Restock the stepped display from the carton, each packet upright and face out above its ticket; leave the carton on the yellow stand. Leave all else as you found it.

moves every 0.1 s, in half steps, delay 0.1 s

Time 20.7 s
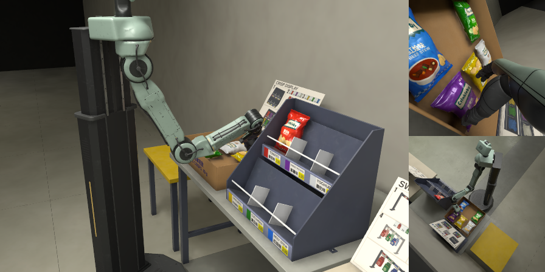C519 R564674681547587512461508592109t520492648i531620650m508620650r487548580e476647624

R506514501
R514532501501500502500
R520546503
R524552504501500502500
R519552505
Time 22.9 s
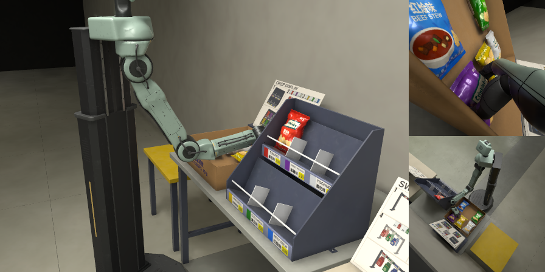C519 R571694682546588513461506592086t520504649i530609650m508608650r487548580e479645625

Rt500511500i500495500
R500490500t500509500i500495500m500495500r500500496
R500474500i500495500m500495500r500500497
R498448501500498498500t500503500r500500497
R493422504501498496500t500501500r500500497
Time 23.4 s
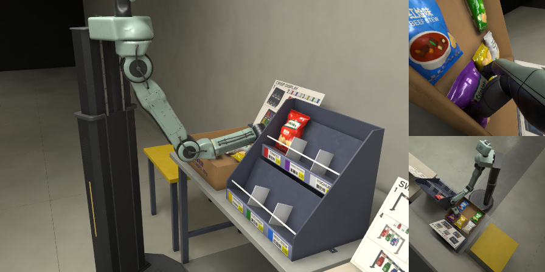C519 R571689682546588513461506592070t520514649i530603650m508602649r487548574e479645625

R486406505501500494500m500497500r500501498
R481402503504502491500r500502500
R479414503505502489500t499500500r500501502
R484438500504500491500m500499500r500500503
R492464500503500495500r500499503
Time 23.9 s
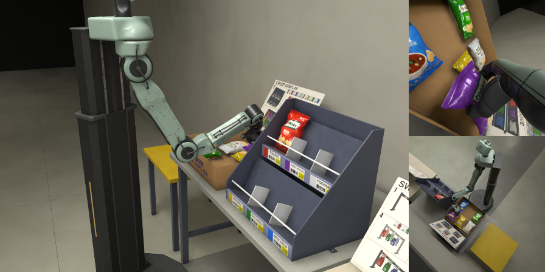C519 R567665684553583516461507592069t520513649i530602650m508600649r487550573e477646625

R498486500t500501500
Rr500500502
hold
Rt500501500r500500502
hold
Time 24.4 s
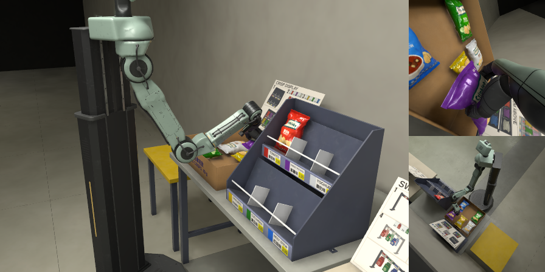C519 R566662684554582517462506592070t520512649i530602650m508601650r487549576e477646625

hold
R499480498503502495500
R498456493507504489500
R495428488508504485500
R491408485511506482500
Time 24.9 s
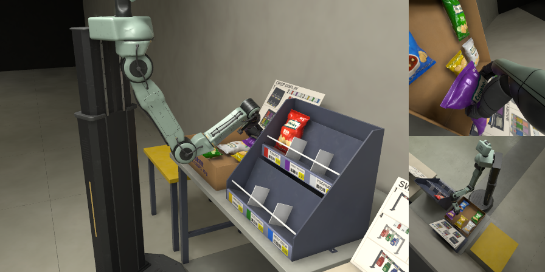C519 R566655683559579518464505593070t520512649i530602650m508601650r487549578e476647624

R491394485514508479500
R492388483514510477500
R491384477516512477500
R492384473518514478500
R495386472519516480500r500500501
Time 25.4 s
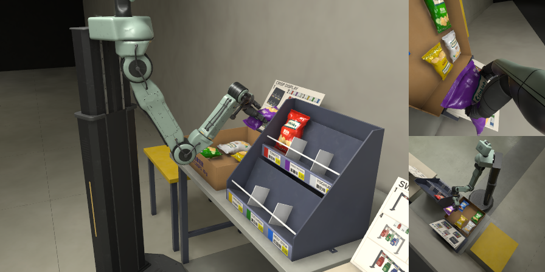C519 R565624677575562522473499596070t520512649i530602650m508601650r487549578e475647622

R496388466520520485500
R499390454525528492500
R504396445532534498500
R509412432540540506500
R513428425544544515500
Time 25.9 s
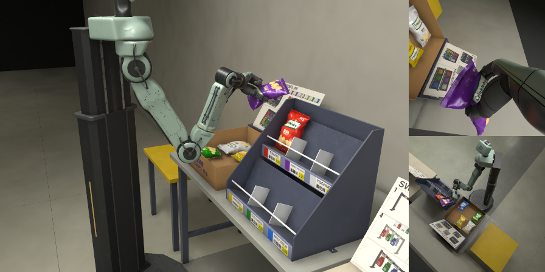C519 R565594665585551515498476597070t520512649i530602650m508601650r487549578e481645620

R518450420546546522500
R522466421547544524500
R524480420549544525500
R524488420549544525500
R524494420549542525500
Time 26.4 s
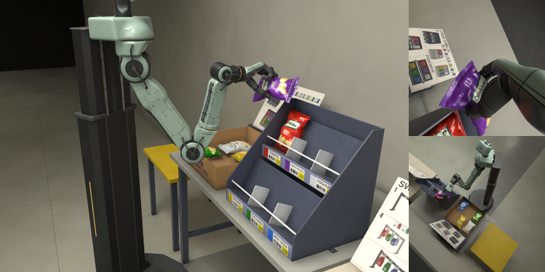C519 R570583642576565507544441568071t520512649i530602650m508601650r487549578e486642614

R527498418549542525500
R527504418549544525500
R527508418550544523500
R527510418550542521500
R527514418550542521500
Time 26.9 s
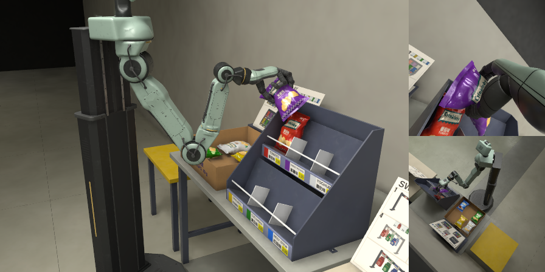C519 R576584620563576515576435511071t520512649i530602650m508601650r487549578e489641607

R526516420550544521500
R526520422548546520500
R527522424549546519500
R529526427549546517500
R530530429550546515500
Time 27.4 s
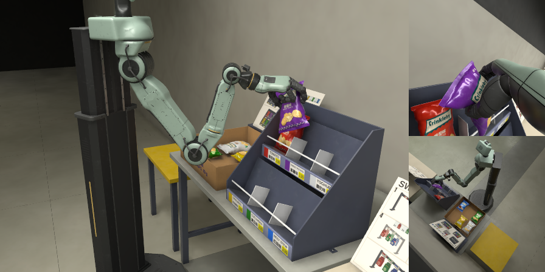C519 R583589599558577528577460451071t520512649i530602650m508601650r487549578e491638601

R533534436550546515500
R543542443548548514500
R554550456544544513500
R562554485529530509500
R564552510514516503500
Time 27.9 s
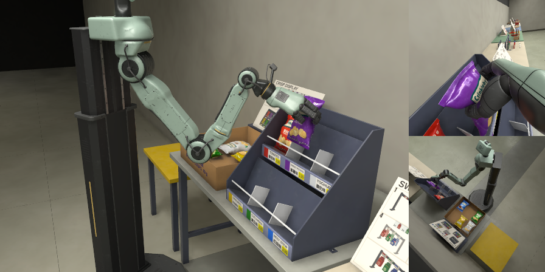C519 R595599584563569537551500414070t519512649i530602650m508601650r487549578e495635597

R556548522503506503500
R547548524
R534552519497500503500
R523556514495500505500
R510552509494500507500
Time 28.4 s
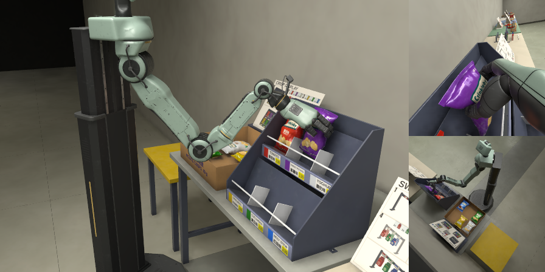C519 R608612588562570536547504412070t519512649i530602650m508601650r487549578e496635602

R499544504496500509500
R494534499496500507500
R494528499496500507500
R496516499
hold
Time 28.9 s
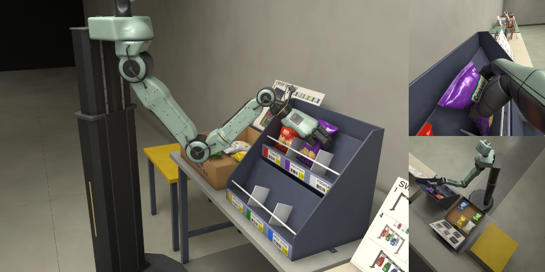C519 R608623588557575533547504412070t519512649i530602650m508601650r487549578e493637603

hold
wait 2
R498498500
Rt500498500i500502500m500502500
R499498498t500490501i500510501m500510501
R497496497t500483500i500516500m500518500r500500501
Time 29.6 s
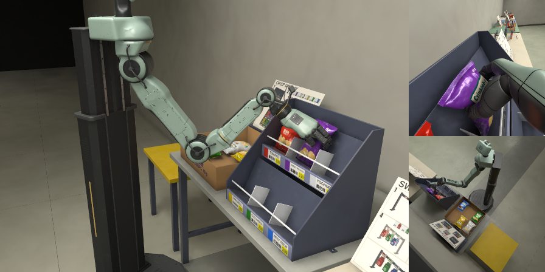C519 R608623588557575533547503412073t519510649i530603650m508602650r487549578e493637603

Rt500483499i500515499m500517500
R496496499t500489499
R496496499
R495496497t500499500i500501500
R491492494
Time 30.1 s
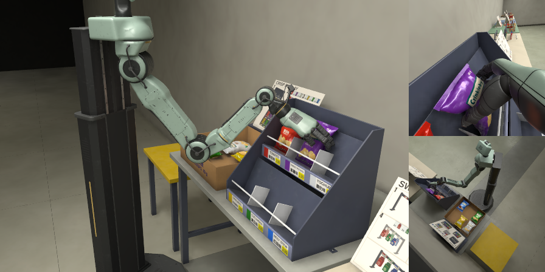C519 R607622588557575533547503412110t519491649i530620650m508620650r487549579e493637603

R484484492500498502500
R464462487500496500500
R446440486497492497500
R434430514484478490500
R432430549471462482500
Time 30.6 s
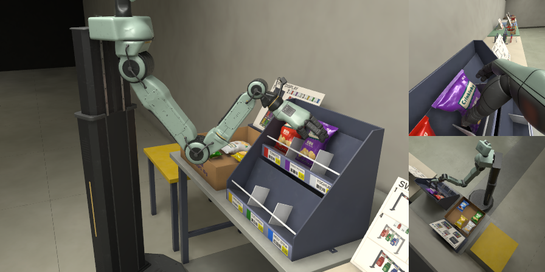C519 R597611586557575534551500414110t519492649i531620650m508620650r487549579e493637601

R439440579464454479500
R446454598461450474500
R454466608460450471500
R458472611460452471500
R458480615460452471500
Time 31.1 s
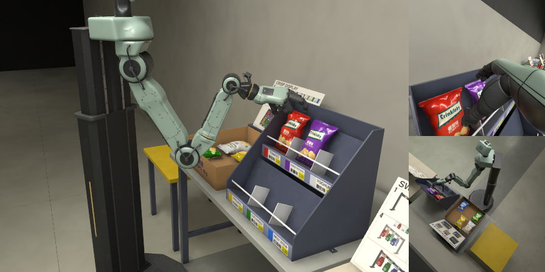C519 R581597613560573531578455456110t519492649i531620650m508620650r487549579e480646608

R458488617462454472500
R458494617462456472500
R458502617464458472500
R458514615465458475500
R458526615464460479500
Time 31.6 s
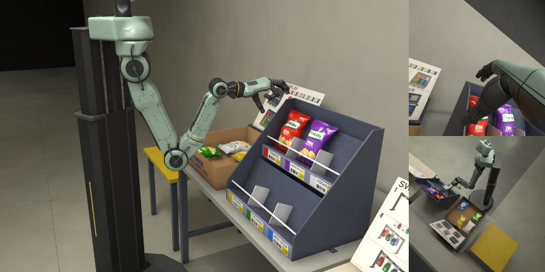C519 R570597644566569530570429509110t519492649i531620650m508620650r487549579e466652615

R459538611465462483500
R459548607467464485500
R459554603468464488500
R460560599470466488500
R461566597471466491500
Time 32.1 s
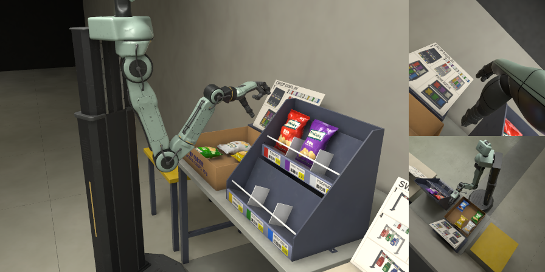C519 R559610673566569528550431552110t519492649i531620650m508620650r487549579e455655618

R459568597471466491500
R460568595471466491500
R460570593471466491500
R460574593473464491500
R460576591473464491500
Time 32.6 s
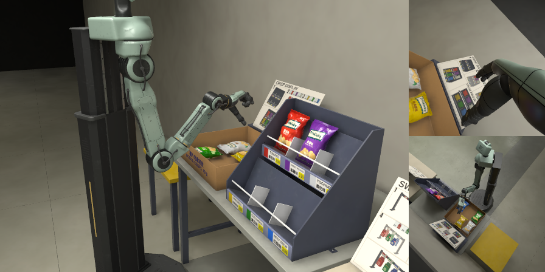C519 R549627696564571529526445579110t519492649i531620650m508620650r487549579e450655620

R459578589475466492500
R461578587475466492500
R462580585476466490500
R464582586478464490500
R467586582480466491500
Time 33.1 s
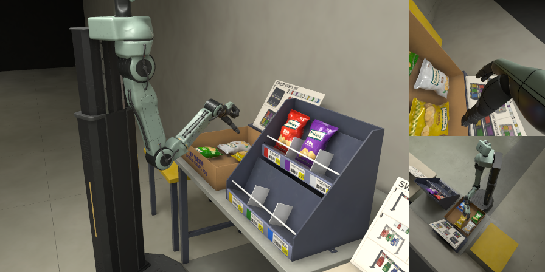C519 R538648720562572531494465594110t519492649i531620650m508620650r487549579e450655624

R470588579479468493500
R476586570483470494500
R483578558487474495500
R492558539493484496500
R496538526497490497500
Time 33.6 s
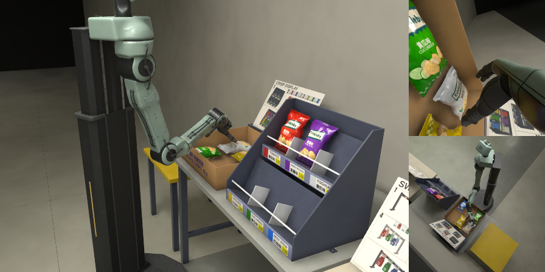C519 R532671739558574535467482593110t519492649i531620650m508620650r487549579e454653632

R497520512498494500500
R499506504
hold
hold
R505518505498498500500
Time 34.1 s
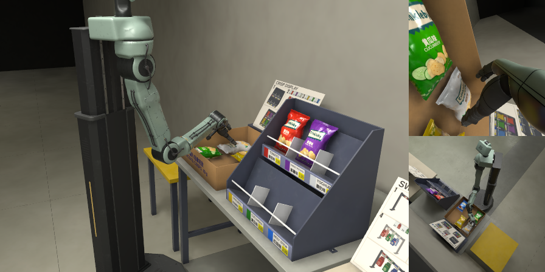C519 R532674741558574536464484592110t519492649i531620650m508620650r487549579e455652634

R512538511
R515550516499496498500
R516552518499494498500
R517548515
R516544510
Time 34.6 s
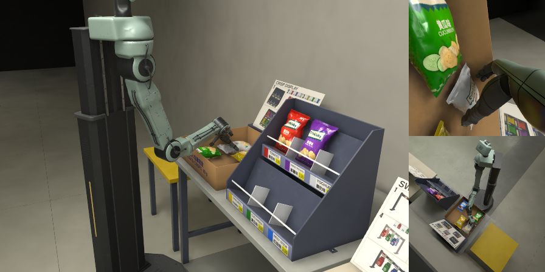C519 R535686745557574536461486591110t519492649i531620650m508620650r487549579e458651636

R513536507
R509526506
R505514503
hold
hold
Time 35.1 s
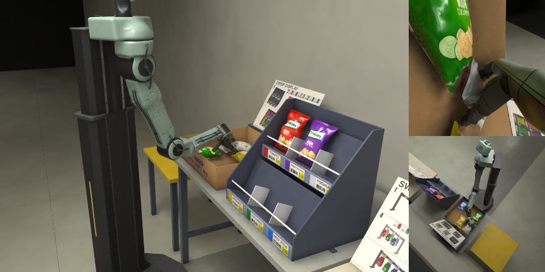C519 R538693747557574536461486591110t519492649i530620650m508621650r487549579e461649639

hold
R500500500498500500500
Rt500503500i500497500m500498500
Rt500506500i500493500m500494500
Rt500509500i500490500m500491500
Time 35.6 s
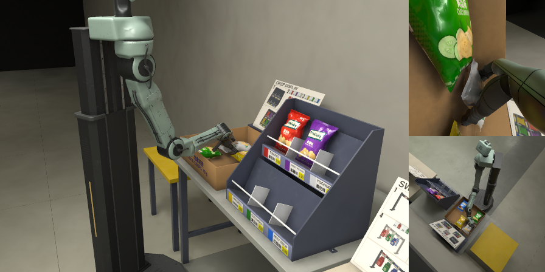C519 R538693747557574536461486591107t519493649i530619650m508620650r487549579e461649639

Rt500510500i500489500m500489500
Rt500504500i500494500m500495500
Rt500504500i500496500m500495500
Rt500502500m500499500
Rt500506500i500496500m500497500r500500498
Rt500510501i500494501m500495500r500500496
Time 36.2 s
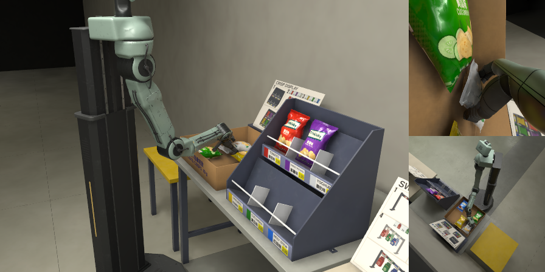C519 R538693747557574536461486591086t519503649i530608650m508609650r487549579e461649639

Rt500511501i500493501m500494500
R498496500t500509500i500494500m500494500r500500497
R498484500t500503500m500497500r500500497
R500468500r500500497
R502446499i500497500m500497500r500500497
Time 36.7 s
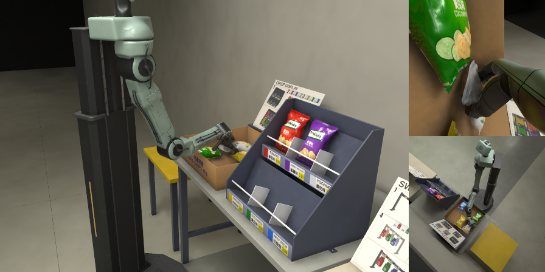C519 R538691747557574536461487591071t520512649i530601650m508603650r487549574e460649639

R503428495502502500500t500500499i500498500m500498500r500501498
R508416485502504499500t500500499r500501500
R514412477503506497500r500500502
R515422473503506497500m500499500r500500503
R515438475502506499500r500499503
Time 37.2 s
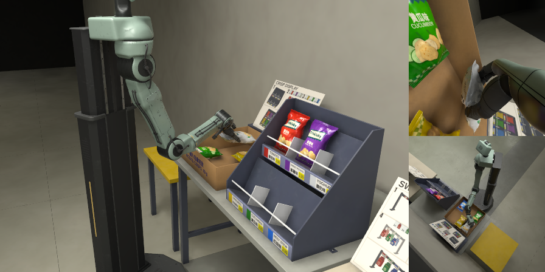C519 R540672744559572536463485592072t520510649i530600650m508602650r487550572e461650638

R513456483502506499500r500500503
R509472490
R503488495500502498500r500500502
hold
hold
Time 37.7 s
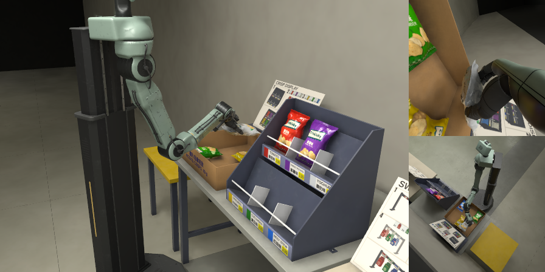C519 R543661739562571534466484593072t520510648i530600650m508602650r487549577e462650637

Rt500501500
hold
R500498498r500500501
R507484489500504500500
R516468479502508499500
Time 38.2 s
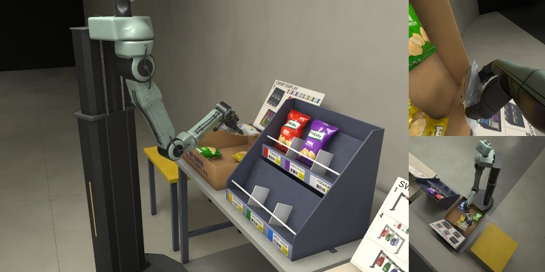C519 R543660739562571534467484593072t520510648i530600650m508602650r487549578e462650637

R528446464505512495500
R538428448508516494500
R542414440510520494500
R545408435510522494500
R546406433510522494500
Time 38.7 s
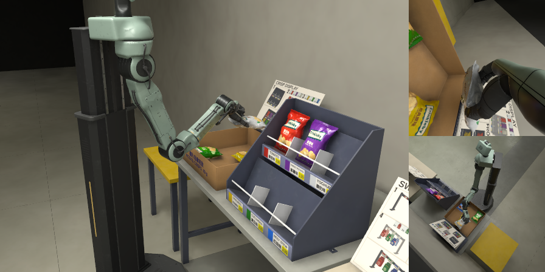C519 R551644728569566530478480595072t520510648i530600650m508602650r487549578e463650635

R546408433510522494500
R546406433510524492500
R546406431510524492500
R544410431510524492500
R543410428512524493500
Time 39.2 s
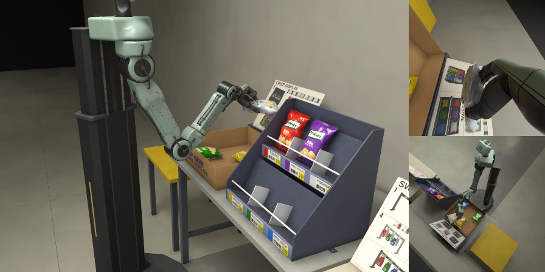C519 R564618709578559521497471596072t520510648i530600650m508602650r487549578e470648634

R541412426512524493500
R542414424514524493500
R543418418514526495500
R542422414515528498500
R540430407519530499500
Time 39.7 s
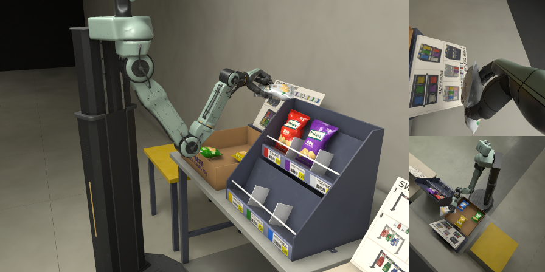C519 R576594687584553509516459590072t520510648i530600650m508602650r487549578e481643632

R538440400522532502500
R535452393527534509500
R535464387532538512500
R534476383535540515500
R530484380539542516500
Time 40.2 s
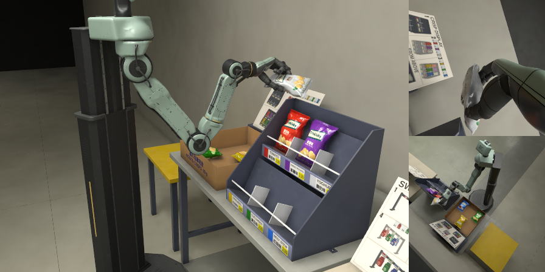C519 R587579658582558496544441568072t520510648i530600650m508602650r487549578e491638626

R527494377541542517500
R525498378541542517500
R523502378540544514500
R521508377540546514500
R519512375542546513500
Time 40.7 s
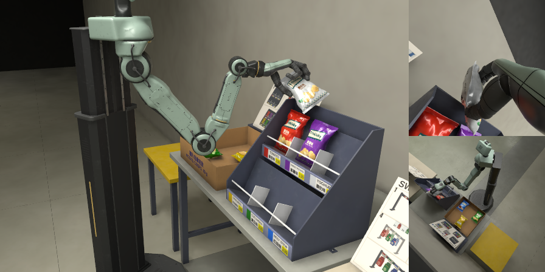C519 R594578624569572492572433518072t520510648i530600650m508602650r487549578e498634615

R517512374542548513500
R515516376540548512500
R515518376541550510500
R517522376541552508500
R519526377541552510500
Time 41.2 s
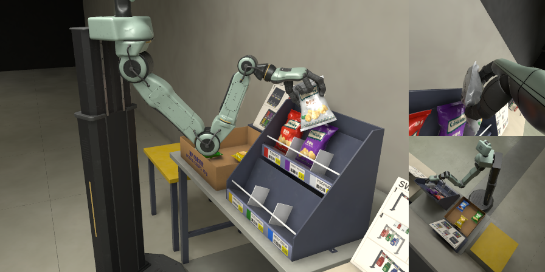C519 R598582586557582497572449453072t520510648i530600650m508602650r487549578e504628601

R520530379541554510500
R524536382539558508500
R534546397535556507500
R548554415533552506500
R560558451524540504500
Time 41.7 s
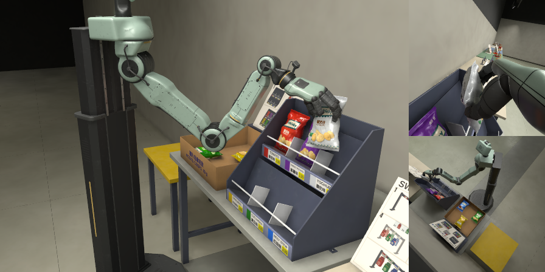C519 R604591557550586502542478412072t520510648i530600650m508602650r487549578e510620592

R568558492512522503500
R565554519504510501500
R555550526
R542552523497500503500
R529556518497498505500
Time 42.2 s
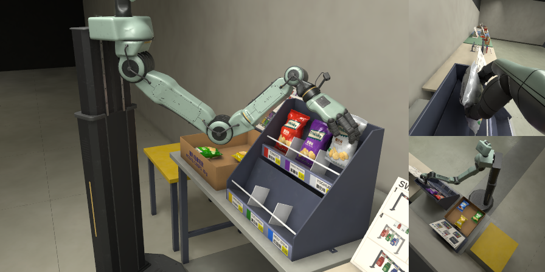C519 R621606553549587503523491403072t520510648i530600650m508602650r487549578e515613594

R516554510496500507500
R505548505498500508500
R498538501498500508500
R492532498498500508500
R494520499499500506500
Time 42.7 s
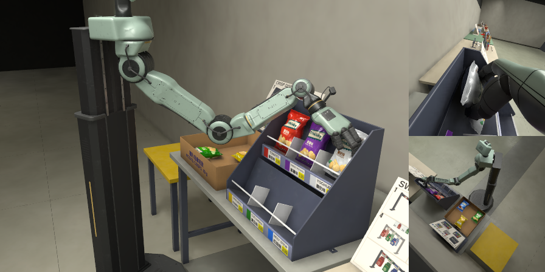C519 R624620555542591501524490403072t520510648i530600650m508602650r487549578e515615596

hold
hold
hold
hold
R498498500t500496501i500505501m500505500
R498496500t500487501i500513501m500513500r500499501
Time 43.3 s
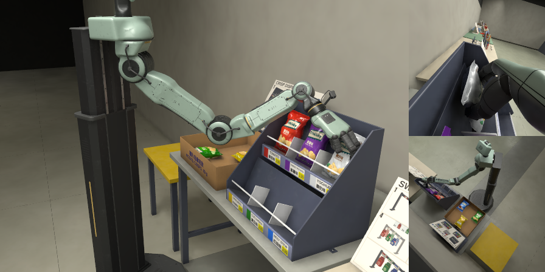C519 R623622555540592501524490403072t519510648i530600650m508602650r487549578e515615596

R496496499t500483500i500515500m500517500
R496496499t500486499i500515499m500514500r500500501
R496496499t500493499
R498496500t500498500i500504500
R496494499m500502499
